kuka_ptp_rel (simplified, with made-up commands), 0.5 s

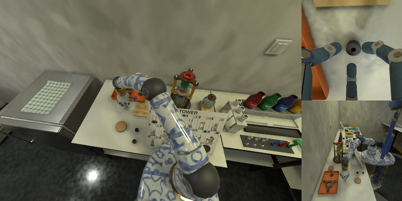R joints -35 63 20 65 -22 56 -91, 481 424 41, 1 0 -100, -85 53 0, 38, tips 0 -27 147, 24 13 147, -24 13 147. Torso joints 580. Base. Head 8 53. Camera 13 162 775, 59 8 -80, 14 -99 0

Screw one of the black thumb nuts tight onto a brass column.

PTP_REL {A1 -0.14, A2 1.37, A3 -0.09, A4 -0.02, A5 -0.11, A6 -0.98, A7 0.14}
GRIP(38.5)
